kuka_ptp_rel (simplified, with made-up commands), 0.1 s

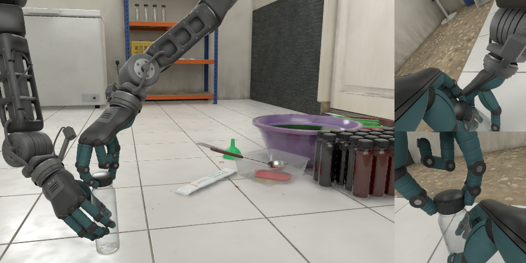R joints -5 -1 -6 23 -32 35 72, 261 -111 74, 14 68 -72, 96 -27 -7, 35, tips 16 20 124, 21 69 125, 4 71 125, -12 66 121. L joints 24 6 -97 62 5 -23 34, 264 -117 167, 0 1 -100, -41 91 1, 31, tips 13 -24 123, 25 -68 125, 6 -71 126, -10 -43 56. Torso joints 6. Base. Camera 890 -313 380, -81 55 -19, 56 83 0

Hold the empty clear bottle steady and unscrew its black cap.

R: PTP_REL {A1 0.26, A2 0.03, A3 -0.07, A4 -0.04, A5 -0.04, A6 -0.11, A7 0.14}
R: GRIP(20.1)
L: PTP_REL {A1 -4.07, A2 -1.13, A3 4.97, A4 0.04, A5 -8.75, A6 -3.96, A7 8.11}
L: GRIP(15.4)
L: SET_thumb({thumb_x 0.4, thumb_y 2.3, thumb_z 0.9})
L: SET_index({index_x 0.1, index_y -1.4, index_z 0.7})
